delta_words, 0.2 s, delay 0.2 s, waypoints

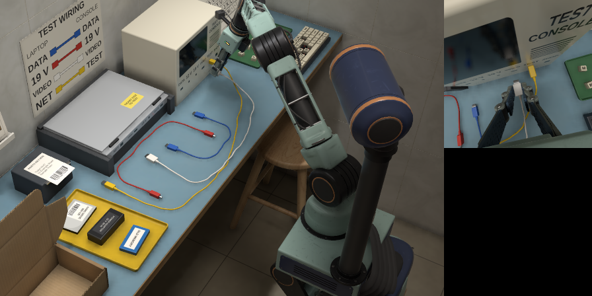R 34 1335 1835, -32 93 17, 50 1 87, 20. Base. Camera 1412, 2 68 74, 100 -4 0

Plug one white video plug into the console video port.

R left 6 down 1 away 4 tipaway 0 close 20 B500500500
